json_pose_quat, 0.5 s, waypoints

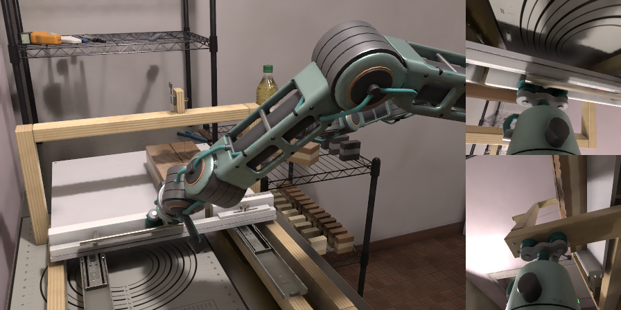R 605 175 202, 62 78 0, 0 0 -100, 0. L 648 496 100, 64 -42 -65, 58 82 5, 40. Camera 118 1100 537, 48 -80 -36, -86 -52 0
{"right": {"position": [0.605, 0.175, 0.202], "rotation": [0.667, -0.669, 0.232, -0.233], "gripper": 0.000}, "left": {"position": [0.648, 0.496, 0.100], "rotation": [0.407, 0.284, 0.862, -0.108], "gripper": 0.040}}

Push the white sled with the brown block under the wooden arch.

{"right": {"position": [0.606, 0.176, 0.202], "rotation": [0.666, -0.670, 0.230, -0.234]}, "left": {"position": [0.664, 0.485, 0.094], "rotation": [0.405, 0.285, 0.861, -0.111]}}
